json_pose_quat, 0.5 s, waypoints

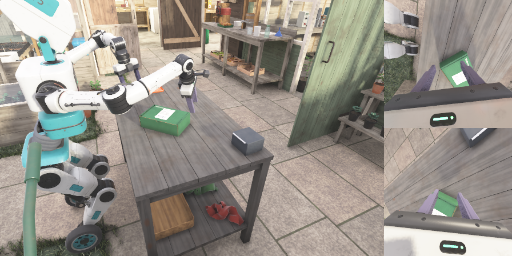R 641 -334 200, 31 26 -91, -58 -71 -40, 60. L 421 -29 201, 17 -4 -98, 93 34 14, 80. Base. Camera 189 -1203 689, 38 75 -54, 89 -45 1
{"right": {"position": [0.641, -0.334, 0.200], "rotation": [0.179, -0.919, 0.335, -0.106], "gripper": 0.060}, "left": {"position": [0.421, -0.029, 0.201], "rotation": [0.082, 0.576, 0.813, 0.031], "gripper": 0.080}, "base": [0.000, 0.000, 0.000]}

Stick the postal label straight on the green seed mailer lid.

{"done": true}
